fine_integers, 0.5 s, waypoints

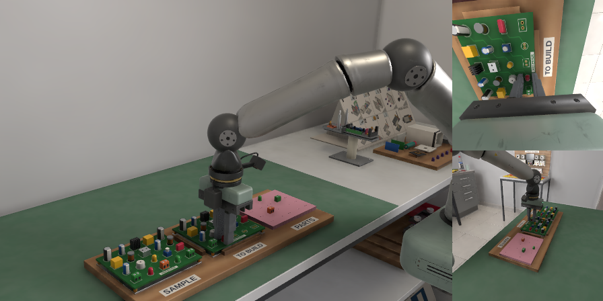R 351 549 896, 0 0 -100, -100 -1 0, 18. Camera -306 1200 1397, 67 -67 -32, -70 -72 3
35092,54886,89637,-22269,22138,45,1788

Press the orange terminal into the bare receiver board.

35243,54359,91129,-22261,22131,45,1788
